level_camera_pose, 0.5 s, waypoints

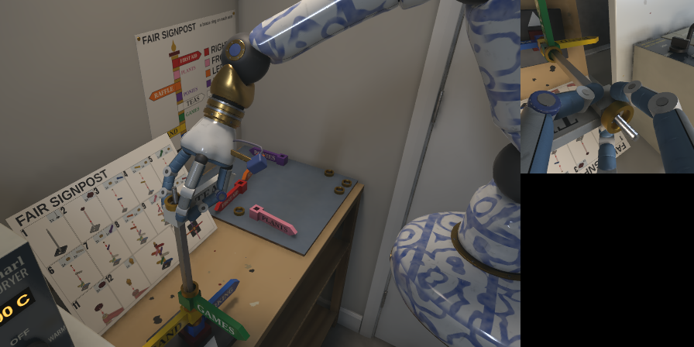R -116 370 465, -38 82 -42, -81 -51 -27, 24, tips 0 -13 146, 11 6 147, -30 17 149. Base. Camera 715, 0 54 84, 100 -1 0
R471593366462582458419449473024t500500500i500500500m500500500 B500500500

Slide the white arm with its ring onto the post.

R471622366462583458419449473009t500502502i499500499m512493497
